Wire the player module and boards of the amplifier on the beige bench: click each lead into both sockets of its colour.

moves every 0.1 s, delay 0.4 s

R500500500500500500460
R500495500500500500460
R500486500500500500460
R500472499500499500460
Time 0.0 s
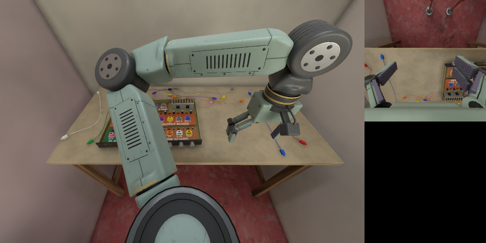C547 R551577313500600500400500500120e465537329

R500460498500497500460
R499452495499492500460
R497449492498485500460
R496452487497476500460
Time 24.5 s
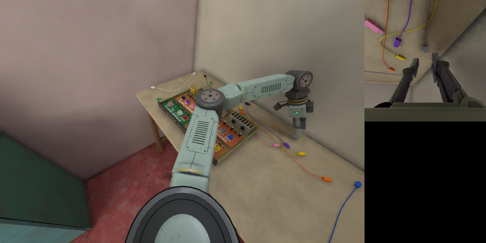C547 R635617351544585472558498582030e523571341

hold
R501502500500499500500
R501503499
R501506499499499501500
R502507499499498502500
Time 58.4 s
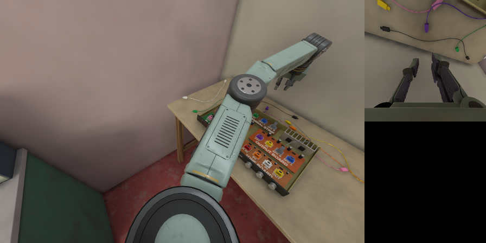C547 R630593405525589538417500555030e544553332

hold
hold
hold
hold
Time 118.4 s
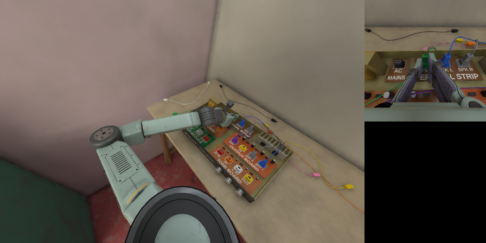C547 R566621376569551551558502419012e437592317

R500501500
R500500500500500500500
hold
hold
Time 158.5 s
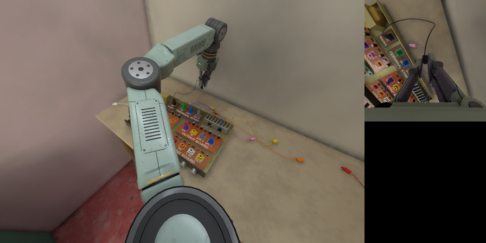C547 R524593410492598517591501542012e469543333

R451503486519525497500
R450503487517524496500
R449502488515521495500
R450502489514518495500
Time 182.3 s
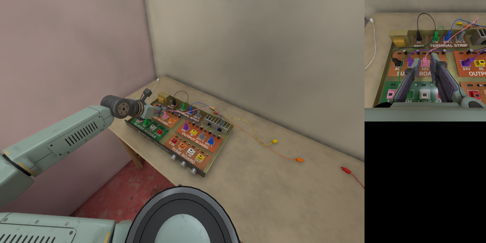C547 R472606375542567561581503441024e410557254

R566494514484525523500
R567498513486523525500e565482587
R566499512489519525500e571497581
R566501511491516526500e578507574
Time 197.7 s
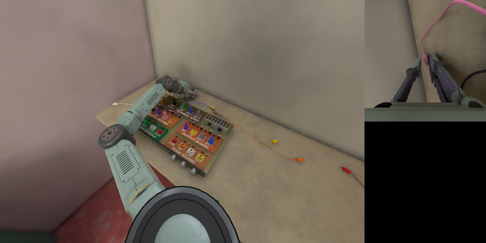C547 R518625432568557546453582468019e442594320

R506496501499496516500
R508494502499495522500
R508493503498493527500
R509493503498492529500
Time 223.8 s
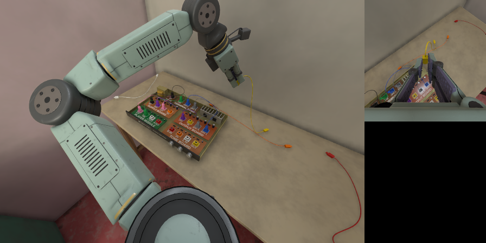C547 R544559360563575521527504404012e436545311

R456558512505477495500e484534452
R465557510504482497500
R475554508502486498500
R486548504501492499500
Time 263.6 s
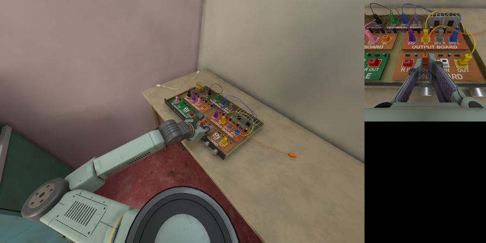C547 R530621356565555552561502421012e415598274

R500501499499500500500
R498498498498500502500
R496494497497500504500
R494488495495500506500
R493481494494500507500
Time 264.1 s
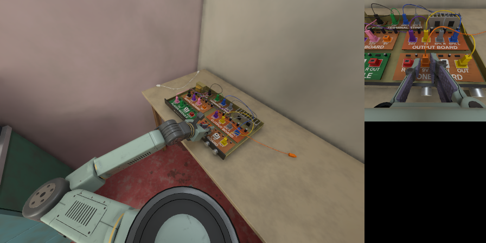C547 R530620356565556552562502422026e415598274

R495471495494500507500
R500465496494499504500
R510462496492496499500
R521462494488492495500e508469528
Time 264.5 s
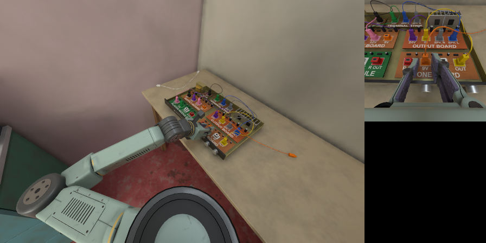C547 R528618354562561550562502422030e414592277

R533470491481487491500e516469539
R543480489475483489500e524473547
R551491486471480488500e532476552
R556496484468477488500
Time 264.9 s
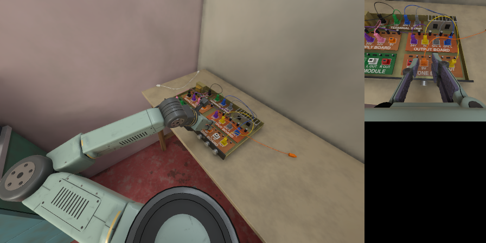C547 R528604352557569545564497423030e414577284

R557499484467476490500
R558500483466475492500
R558500484466474494500
R558499484466473495500
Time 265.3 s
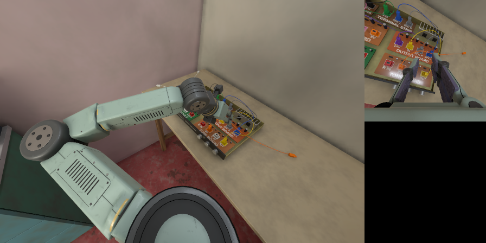C547 R546594348558574534577464447030e424564303

R559500483466473497500
R558500483467473499500
R558500484467472501500
R558502485468472502500
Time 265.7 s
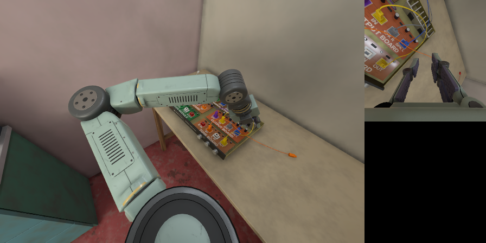C547 R570594341558580516581442500030e445555323

R554512486471475504500
R547522487474478505500
R537532490479481504500
R527539493486486503500e528520507
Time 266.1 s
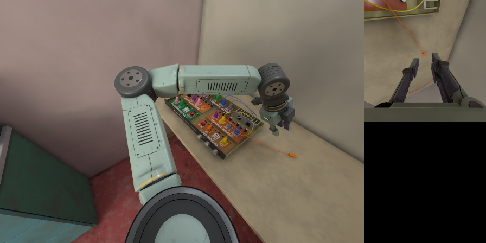C547 R595594333555583499568456558030e471550336

R514541497492492502500
R506540499
R501530501
R499521500
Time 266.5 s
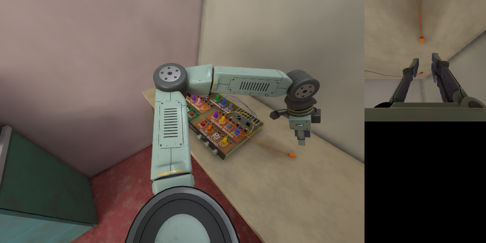C547 R615602328552584484546488588030e493551341

R499510501500499500500
R499504501
hold
R500500500
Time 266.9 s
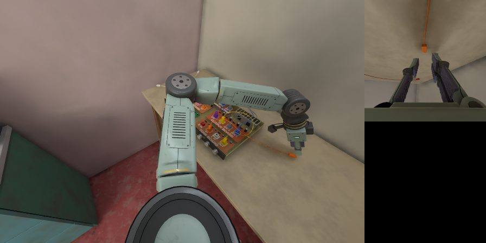C547 R620617326552584482540496592030e498559343

hold
R500501500500500501500
R500504499499500502500
R501507499499499503500
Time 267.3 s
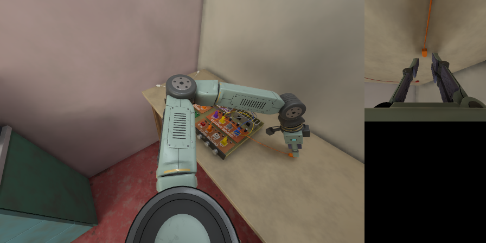C547 R619620327552584482539496592030e498560343

R501509499499498504500
R501509499499498503500
R500509499499499502500
R500507500
R500505500
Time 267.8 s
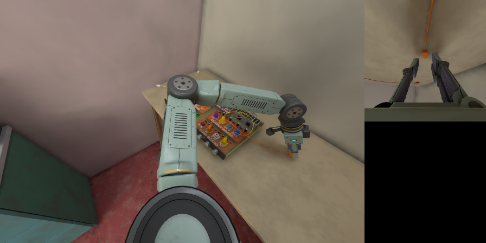C547 R620622326550585481539498592030e499560343

hold
R500501500
hold
R500501500500500500470
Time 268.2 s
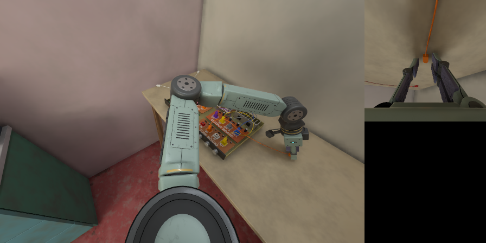C547 R620625326547586481537500593030e501561343

hold
hold
hold
hold
hold
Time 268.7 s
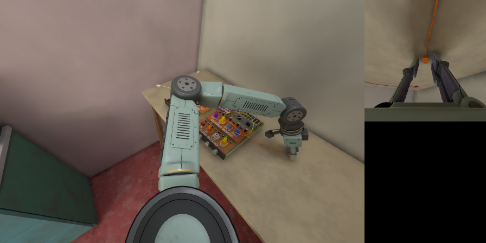C547 R620626326548586482537499593028e501561343

hold
hold
hold
hold
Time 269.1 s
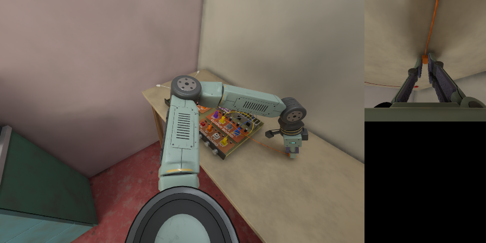C547 R620626326547586482537500593013e501561343

hold
hold
R500492500
R500481500500500501500
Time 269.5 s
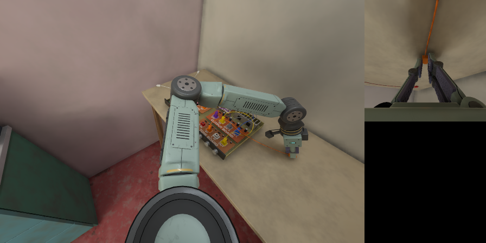C547 R620626326547586481537500593012e501561343

R498466502501502502500
R496456504502506504500
R491450511504514509500
R485450516508523515500
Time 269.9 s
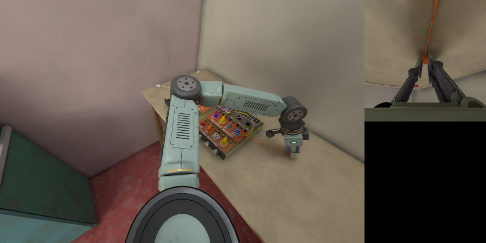C547 R620624326547586481537500593012e501560343

R477456522514533520500
R471465527519540522500
R465479530524543520500e519475488
R461492531527544517500e500487495
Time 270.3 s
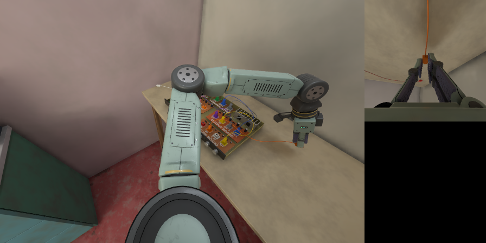C547 R617605330536591480550499587012e503552341

R457500532529542513500e477494501
R455502533529540508500e459500504
R454502533528537504500e441507505
R453502534526535500500e427509500
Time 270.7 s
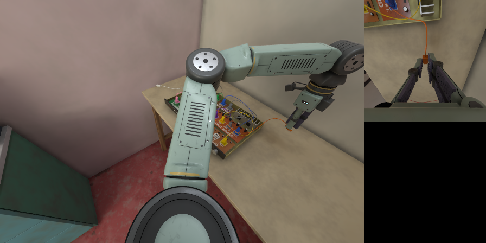C547 R604592341502600499589499545012e513539336

R452502535523532497500
R453502534520529494500
R452503534518527493500
R451502535517525492500
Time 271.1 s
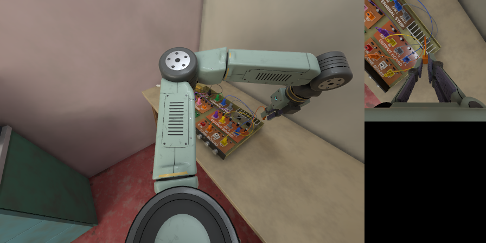C547 R585593354503592539599501489012e497539337

R452502536514522491500
R452502538512520491500
R453502538510517492500
R454502538508515493500
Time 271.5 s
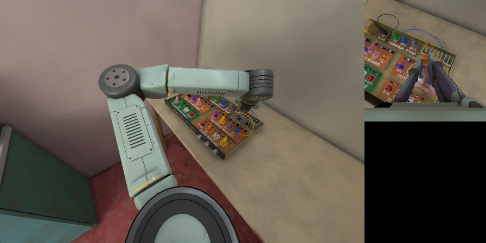C547 R565594369531576557587502450012e460547331

R458503534506512494500
R461506532505509495500
R472515524503506497500
R480524518502503498500
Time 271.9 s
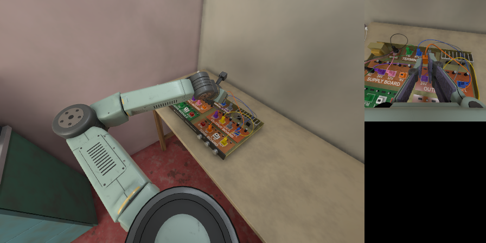C547 R545595384555561556570502429012e432565313

R489531510502501499500
R495532504501501500500
R498527501
R499518500
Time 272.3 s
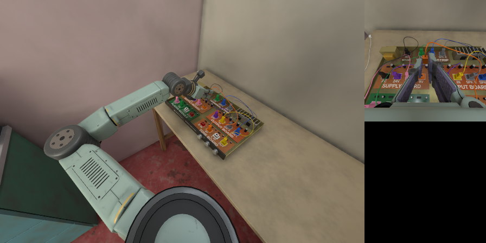C547 R531599397566554552561502421012e424576304

R500510500
hold
hold
hold
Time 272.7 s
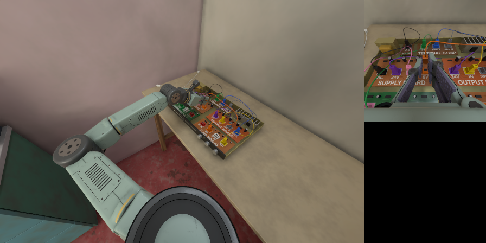C547 R528611398567553552560503420012e424585302

R499503499501499499500
R498507498
R498509498
R499509499
R500508500
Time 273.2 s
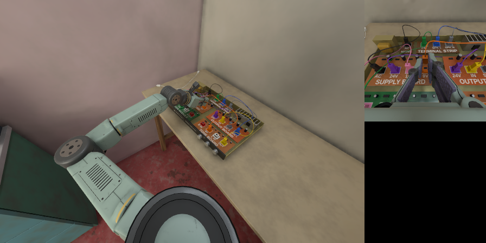C547 R528613399567553552560503420012e424586302

R500507500
R500505500
R501505500
R501506501
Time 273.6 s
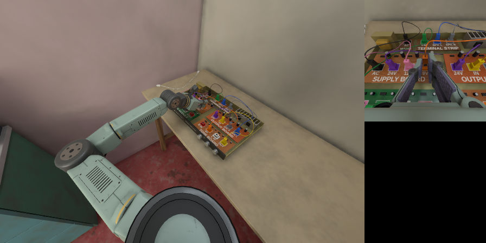C547 R528616398567552553561503421012e424589300

R501507501499500501500
R501509501
R501512501498500502500
R501514501
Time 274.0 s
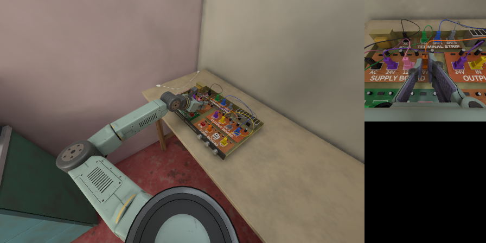C547 R528618398567551553561503421012e424590300

R502515501497500503500
R502517501
R502516501497500503500
R502517501
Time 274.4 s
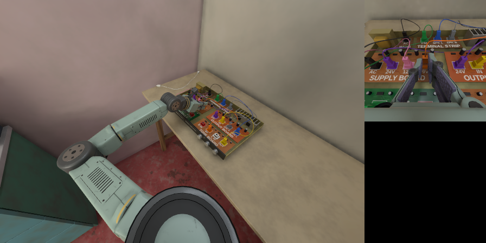C547 R528619398567551554561503421012e424591301

R503518502496500504500
hold
R502516501
R501509501498500502500
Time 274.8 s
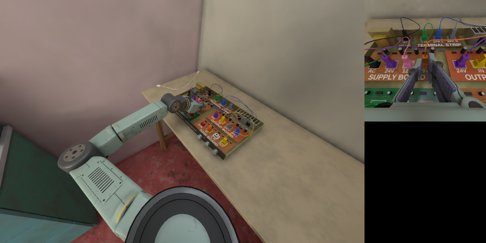C547 R528620399567552554561504421012e424591301

R501503500499500500500
R501502500
hold
hold
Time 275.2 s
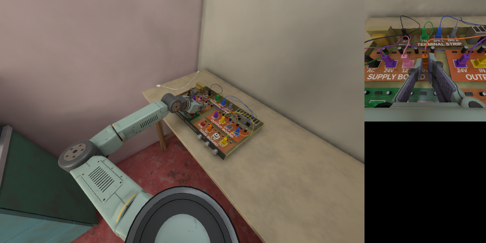C547 R528621399566552554561504421012e425591301

R501504500
R500506500499500501500
R500508500498500502500
R501510500
R501513500498500503500
R501515501497500503500
R501516501
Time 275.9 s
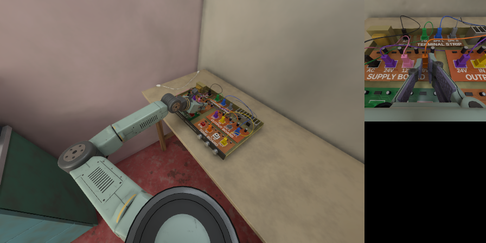C547 R528621398566552554561503421012e424591301

R501517501496500504500
hold
R501516501497500503500
R501510500498500502500
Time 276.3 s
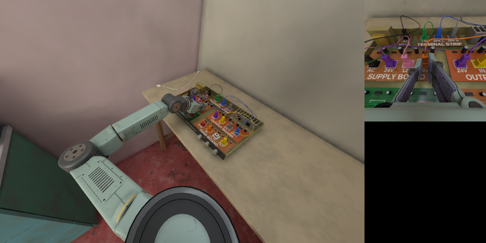C547 R528621399566552554561503421012e425591301

R500503500499500500500
R500502500
hold
R500502500500500501500
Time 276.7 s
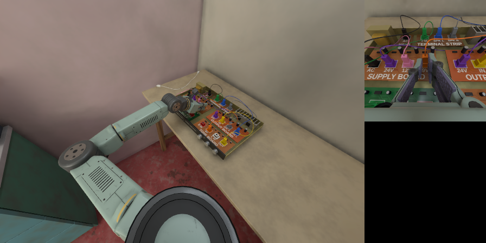C547 R528621399566552554562503421012e425591301

hold
hold
R500500500500500500500
R500499500
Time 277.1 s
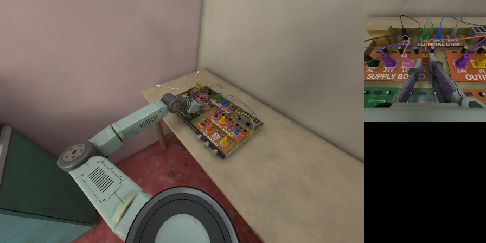C547 R528621398566552554562503421012e424591300

hold
hold
R500499500500500500518
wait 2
R499500499
R497498497498500502500
